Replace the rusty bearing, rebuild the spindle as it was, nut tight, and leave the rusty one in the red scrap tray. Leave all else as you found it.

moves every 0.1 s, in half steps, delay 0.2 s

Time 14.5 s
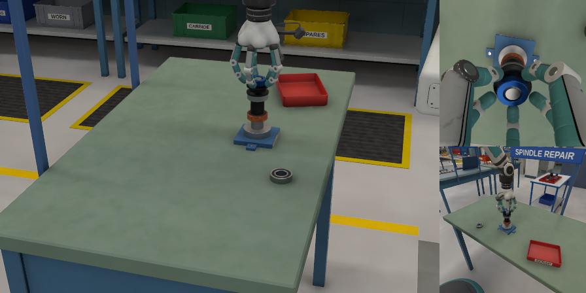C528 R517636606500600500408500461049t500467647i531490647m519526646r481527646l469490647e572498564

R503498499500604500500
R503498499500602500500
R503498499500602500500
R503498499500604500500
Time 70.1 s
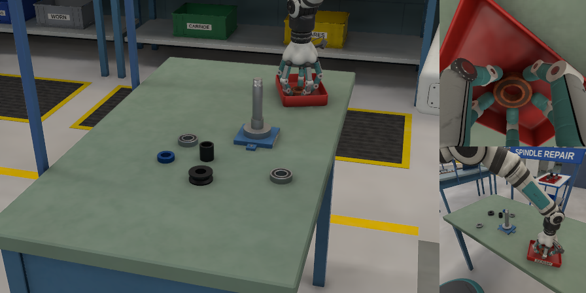C528 R551672677500600500475500403054t500465646i533490646m521529646r480528646l467489646e585545606

R501430496t500497500i502499500m502502500r498502500l497499500
R499414487t500496500i504498500m503503500r498503500l496499500
R496402473
R493400457t500498501r499502501
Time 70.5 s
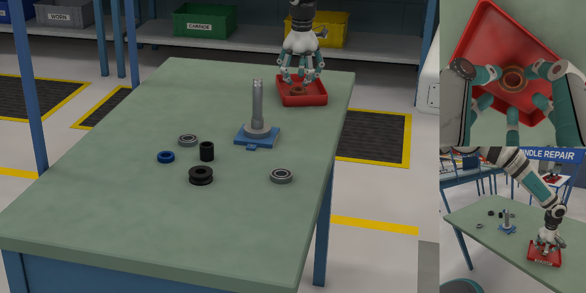C528 R551662677500600500475500403057t500464646i535489646m521530646r478529646l465489646e586536604

R490408443
R487418431
R486428421
R485438412498500499500
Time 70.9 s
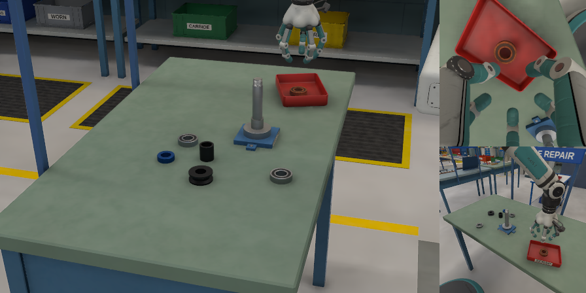C528 R550643670499600501475500403063t500460646i538488646m524532646r477532646l462488646e587517595

R485448405
R482458401
R482466398
R481474396
